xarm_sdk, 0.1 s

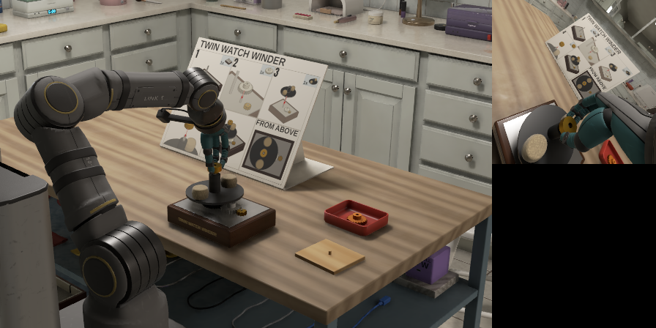R 470 210 128, -2 0 -100, 94 35 -1, 23, tips 12 22 104, 20 58 105, 5 57 105. Base. Camera -614 -857 732, 69 62 -37, 67 -74 0
arm.set_servo_cartesian([469.9, 209.6, 128.3, -179.2, -0.3, 110.4])
arm.set_gripper_position(240)
arm.move_thumb(11.6, 22.1, 104.1)
arm.move_index(20.3, 57.9, 105.5)
arm.move_middle(5.0, 57.1, 104.9)
base.move(0.0, 0.0, 0.0)

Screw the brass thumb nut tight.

arm.set_servo_cartesian([470.4, 211.1, 129.6, -179.8, -0.2, 75.4])
arm.set_gripper_position(87)
arm.move_thumb(14.7, 32.6, 101.6)
arm.move_index(19.3, 50.4, 103.5)
arm.move_middle(4.9, 51.6, 103.4)
base.move(0.1, 0.0, 0.0)
